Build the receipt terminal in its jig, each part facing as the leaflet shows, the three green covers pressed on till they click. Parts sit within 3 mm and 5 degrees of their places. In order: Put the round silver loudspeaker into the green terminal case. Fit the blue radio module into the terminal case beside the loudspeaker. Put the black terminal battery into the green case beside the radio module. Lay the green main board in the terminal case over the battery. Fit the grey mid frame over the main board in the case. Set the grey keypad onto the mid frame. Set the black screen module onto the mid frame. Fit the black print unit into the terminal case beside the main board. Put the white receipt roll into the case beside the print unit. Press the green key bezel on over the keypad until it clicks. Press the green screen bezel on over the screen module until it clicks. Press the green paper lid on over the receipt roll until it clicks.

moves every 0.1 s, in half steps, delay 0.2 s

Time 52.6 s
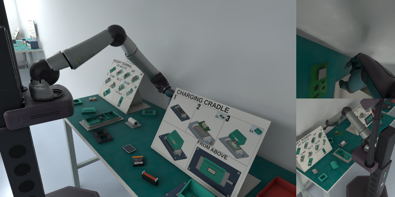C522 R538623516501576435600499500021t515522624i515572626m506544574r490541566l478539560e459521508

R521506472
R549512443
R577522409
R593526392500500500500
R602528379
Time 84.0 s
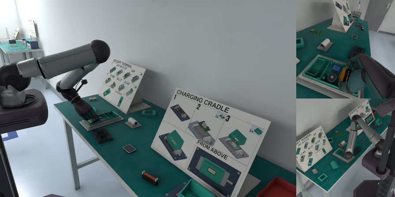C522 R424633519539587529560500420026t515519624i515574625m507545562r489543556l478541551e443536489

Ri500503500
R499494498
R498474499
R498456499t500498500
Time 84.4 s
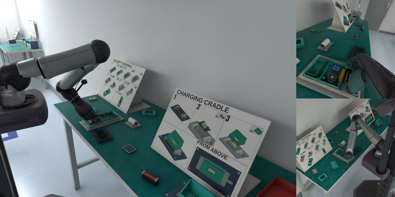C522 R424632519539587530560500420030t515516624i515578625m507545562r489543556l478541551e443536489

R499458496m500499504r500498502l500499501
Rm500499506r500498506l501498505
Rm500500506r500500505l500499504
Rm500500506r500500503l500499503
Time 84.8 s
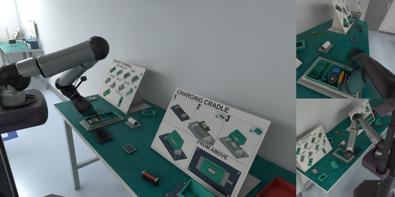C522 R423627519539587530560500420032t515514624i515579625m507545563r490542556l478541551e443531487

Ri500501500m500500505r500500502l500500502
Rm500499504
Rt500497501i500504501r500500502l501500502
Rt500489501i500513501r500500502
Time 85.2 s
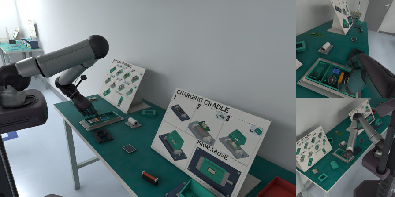C522 R424626519539587530560500420032t515514624i515579625m507544572r490541562l478539556e443531486

Rt500481500i500520499r500500502l501500502
Rt500479498i500520497m500500501r500500502
Rt500485498
Ri500506499r500499501l500500501
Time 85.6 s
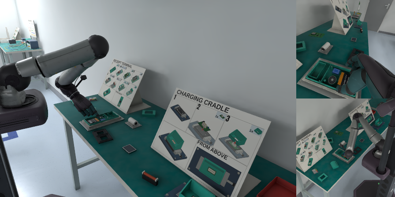C522 R424626519539587530560500420050t515503625i515593626m507543574r490541564l479539558e443531487

hold
Rt500499500
hold
R502494499500498500500t500505501i500490502
R518474499496494499500t500513501i500483499
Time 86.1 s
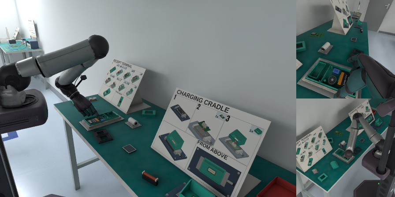C522 R424626519539587530560500420072t515488623i515606624m507543574r490540566l478539560e443531487

R541452499493486498500t500514501i500485497
R582448499488474495500t500511501i500487488
R619458497485462490500i501488485e493428413
R644474497480452478500t500502497i501490488e493442421
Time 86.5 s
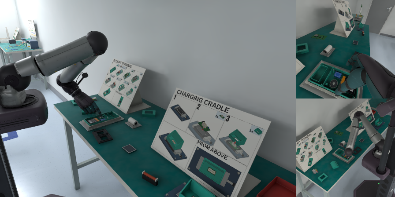C522 R428621519538588529564498423049t515501626i515587622m507543574r490540566l478539560e442526483

R653484499477446469500t500505492i501498494e493458442
R655492498473444462500t501511484i501498498
R655496498470442458500t500510484
R655498500464440460500t501509491i500499500
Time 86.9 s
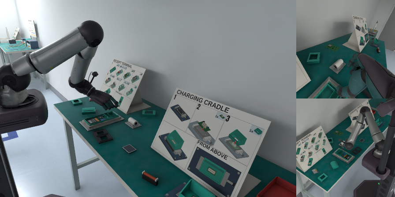C522 R449617519540587530579483442038t515506622i516576608m507543574r490540566l478539560e441515470

R657498499459438463500t499499503i500496500m500500499
R657500499456438466500t500501499i500499500m499500500
R655500500455440471500t500502497i500498500e504500476
R649500500456442483500t501508495i501496499m500500498r500501498l501500498
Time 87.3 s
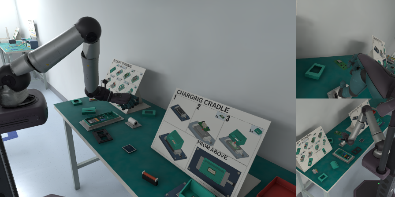C522 R480617520550582528587453484027t516516611i517573607m507543574r490540566l478539560e440512467

R643502499456444497500t500500498i500501500m501500500r501500500l501500500
R632506500456448514500t500500499m500500501r500500501
R622512500458452528500t500499501
R613524503461456539500
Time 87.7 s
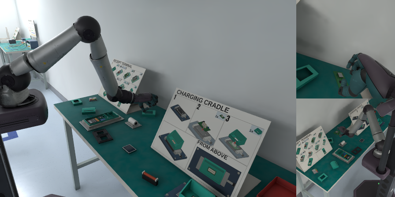C522 R506617520548585523580447527022t516520606i517572607m507543573r490540565l479539559e440511463

R606538501464458545500
R593560500467460546500
R576576498473464545500t500499499
R548582495482470534500
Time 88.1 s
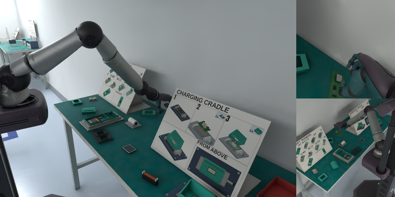C522 R525623521522597511577475558023t516520607i517574607m506543575r490540566l479539560e443516459

R525574493489478522500
R507550496
hold
hold
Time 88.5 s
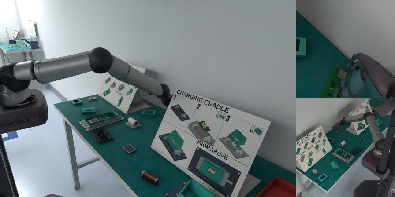C522 R533637520502600502569497573024t516520606i517574607m506543575r490540566l479539560e451539455

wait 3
R498498501
hold
hold
R499508502502498499500
R499516502
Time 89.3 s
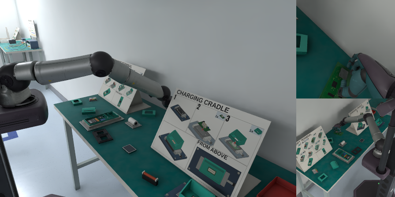C522 R533638520502600501568498573024t516519606i517574607m506543575r490540566l479539560e452543456

R499522502
R498518501500498500500t500504500i500495500
R498512501
Ri500495500
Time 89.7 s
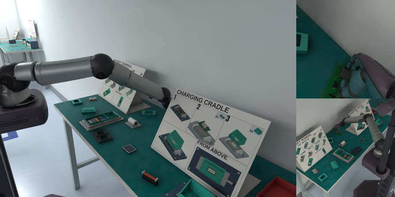C522 R533640521502600502567497574024t516519606i517574607m506543575r490540566l479539560e452545455

Ri500495500
R498500501t501503500i501495500
Ri500498500
Rt500499500
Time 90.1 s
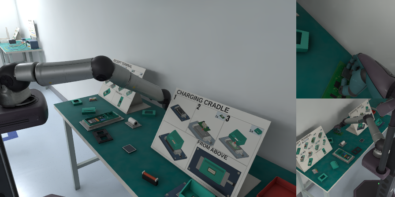C522 R533642521502600502567497574017t516523606i517568608m506543575r490540566l479539560e452547456

Rt500501500i500497499m500500498r500500499l500500499
Rt500504499i501495498m500500497r500500497l500500497
Rt500506499i501494498m500500497
R498482499t500506498i501493498m500500497r500500497l501500497
R493454498500502500500m500500497r500500497
R475424498500504500500m500500497l501501498
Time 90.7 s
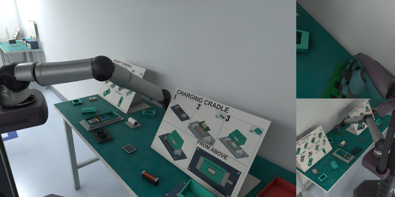C522 R533643521502600502567497574015t517525606i517566607m506543572r490540564l479539557e452547456

R438408500500504500500m500500497r500500497l500500498
R399416502500504500500
R372438501500506500500m501500497r500501497l500500498
R356462503500508500500
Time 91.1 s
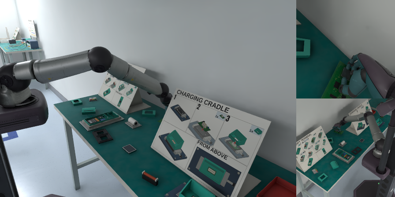C522 R529632521502600502568497573014t517526607i517566608m506543568r490540561l479540555e450535454

R348480505501508502500m500500497r500501498l500501498
R344490506499508502500
R344496504499508502500
R344498504498508501500m500501499r500501499l500501499
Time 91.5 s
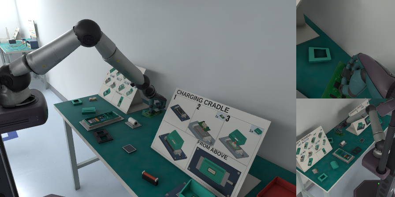C522 R506624522503600502571496570014t517526607i517566608m507543565r490541558l479540552e441511456

R346498504500508500500
R346498506500506500500e433446566
R346500504501506502500m500501500r499501499
R348504503499506502500
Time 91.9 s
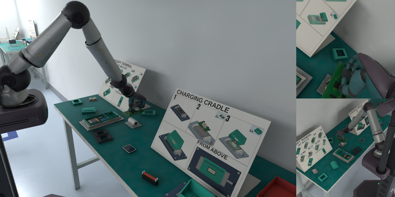C522 R479624523502600502574497567015t517526607i517566608m506544563r490542556l478541551e428497468

R348508503498508501500
R358514505498506501500
R371522504500506500500
R399532500
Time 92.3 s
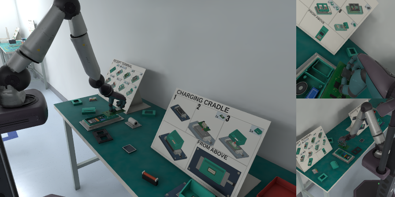C522 R456624524502600502577497564015t517526607i517566608m506545563r490542556l478542551e417490479

R430544500
R463542500
R483526498
hold
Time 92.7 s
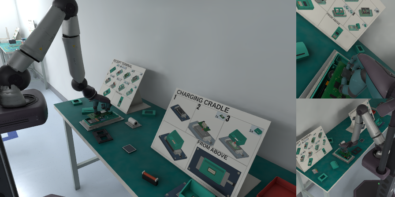C522 R433629524503600502579497562015t517526607i517566608m506545563r490542556l478542551e413492490

R497500497
hold
R499500498
R502502499498500501500
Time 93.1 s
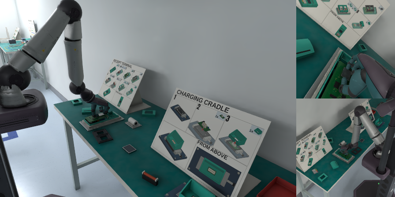C522 R431633524502600502579497562015t517526607i517566608m506545563r490542556l478542551e415495493

R502504501
R502508501
R502510501498500501500
R500510500
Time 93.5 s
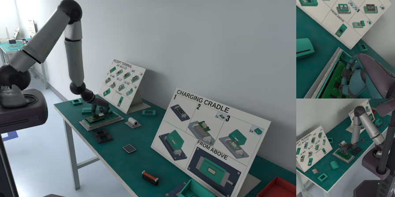C522 R431633525502600501579498562015t517526607i517566608m506545563r490542556l478542551e415495493

R499510498
R499498498
hold
R499498498
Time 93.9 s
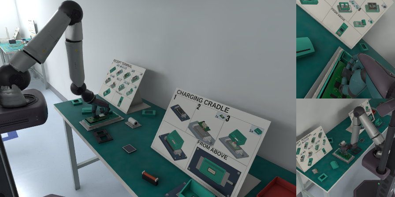C522 R432635525502600500579498562015t517526606i517567608m506545563r490542556l478542551e416497494

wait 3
R499498498
R499492498
R499484498
hold
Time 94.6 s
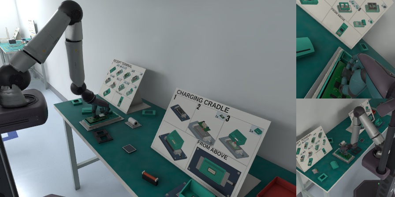C522 R432635525502600500579499562015t517526606i517567608m506545563r490542556l478542551e416496494

hold
hold
hold
hold
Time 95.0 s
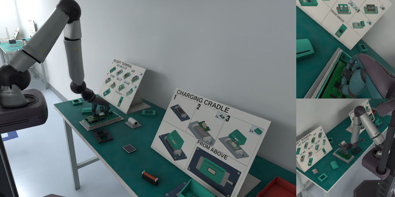C522 R432633525502600500579498562015t517526607i517567608m506545563r490542556l478542551e414495493

R499498496
hold
R501498496
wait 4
R499502498502498499500
R500506500
R500510500
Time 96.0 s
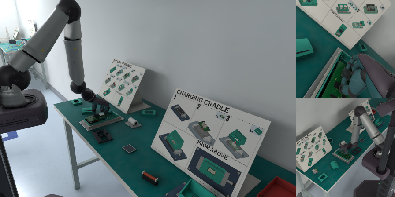C522 R432633525502600500579498562015t517526607i517567608m506545563r490542556l478542551e414494493

R500512500
R499512498
R499512498
R499498498
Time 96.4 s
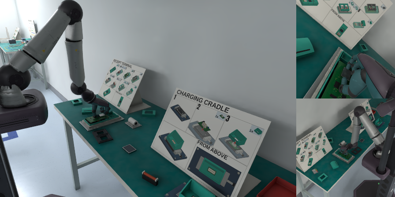C522 R432634525502600501578498562015t517526607i517567608m506545563r490542556l478542551e416496494

hold
hold
hold
hold
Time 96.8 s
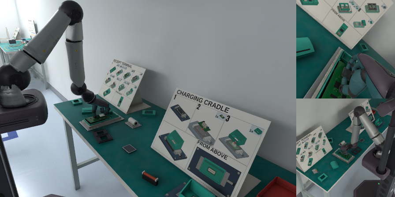C522 R432635525502600501578498562015t517526606i517567608m506545563r490542556l478542551e416497494

hold
R499492498
R499486498
R499484498
hold
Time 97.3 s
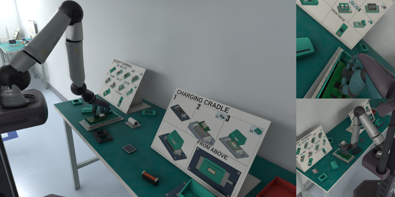C522 R432634525502600501578498562015t517526607i517567608m506545563r490542556l478542551e416496494

hold
hold
R499500498
R502502499502500501500
R502506499504500501500
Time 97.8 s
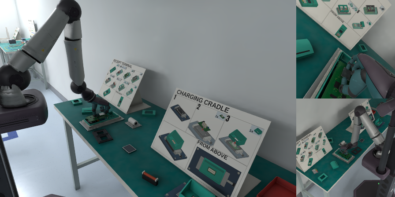C522 R432633525502600501578498562015t517526607i517567608m506545563r490542556l478542551e415495493

R502510499504500501500
R499512498
R499512498
R499512498
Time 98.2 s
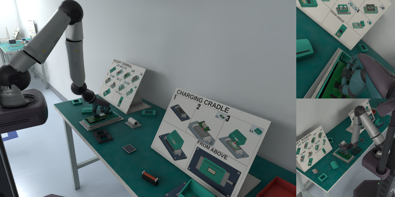C522 R432634525501600503578497562015t517526607i517567608m506545563r490542556l478542551e417496492

R499498498
hold
hold
hold
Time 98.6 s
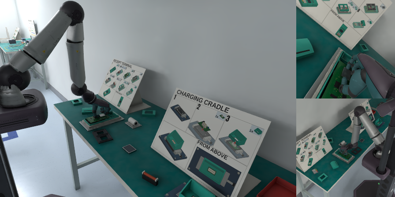C522 R432634525501600503578497562015t517526606i517567608m506545563r490542556l478542551e418497493

hold
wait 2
R499498496502500499500
R497496495
R495496495
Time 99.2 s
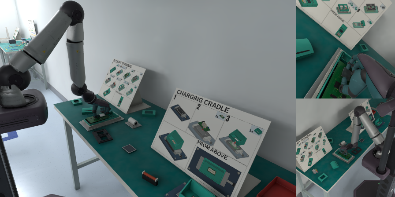C522 R432634525501600503578497562015t517526606i517567608m506545563r490542556l478542551e417497493

R495498495
R495502495
R497506497
R499508496
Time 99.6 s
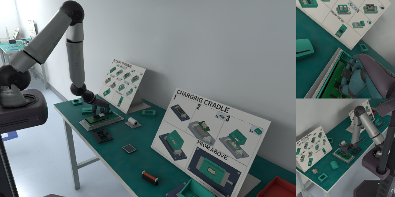C522 R432634525501600504578496562015t517526607i517567608m506545563r490542556l478542551e418497492

R499510498
R499498498
hold
hold
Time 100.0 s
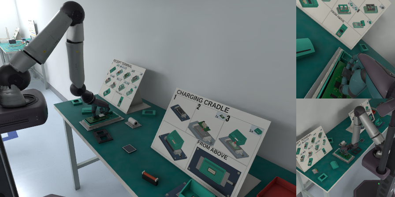C522 R432635525502600504578496562015t517526606i517567608m506545563r490542556l478542551e418497493

hold
hold
hold
R499502496
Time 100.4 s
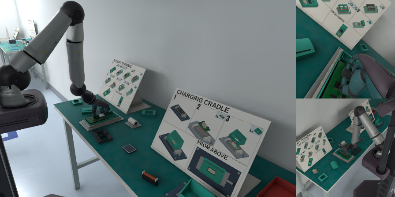C522 R432634525501600504578497562015t517526606i517567608m506545563r490542556l478542551e418497492

R498502499
R498502499
hold
hold
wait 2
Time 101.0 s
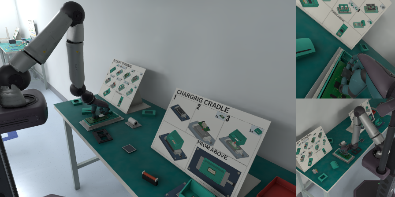C522 R431635525501600504578497562015t517526607i517567608m506545563r490542556l478542551e418498493

R499502498
R499506498
R499508498
R499508498
R499506498
R499504496
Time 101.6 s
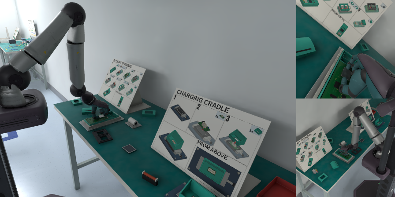C522 R431636525501600504578497562015t517526607i517567608m506545563r490542556l478542551e419499493

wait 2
R499500498t499503499i501494498
R499498498t500501499i501498499
Rt500499500i500501500
R499494498t500496500i500503500
R499468498t499494502i499505500
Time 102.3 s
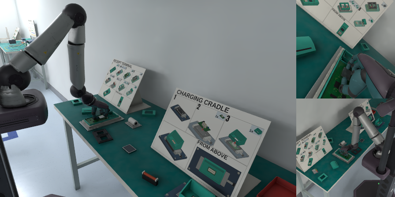C522 R431637525501600504578497562015t517526606i518567608m506545563r490542556l478542551e419499494

R499440498t499495500i499506499m500499505r500500503l500498504
R499422498t500498499i499503499m500500506r500499504l500499503
R499424498t500500499m500500506r500498507l501498506
R498448499m500500505r500500504l501499504
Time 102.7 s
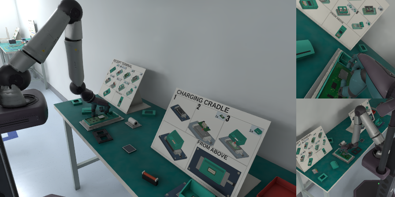C522 R431631525502600504578496562024t516520607i517573608m506544566r490542558l478540553e416495491

R499474498m500499505r500500503l500500503
R499492498r500500502l500500502
Rr500500502
Rm500500501r500500502
